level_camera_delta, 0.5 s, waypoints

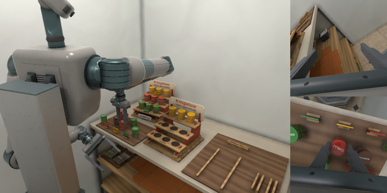R -177 679 1192, 0 100 0, -80 0 60, 47. L -217 760 891, 77 44 -47, -64 50 -58, 128. Base. Camera 1629, -1 38 92, 100 2 0

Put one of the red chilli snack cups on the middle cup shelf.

R507469496500499500496 L501500500500500500500 B500500500
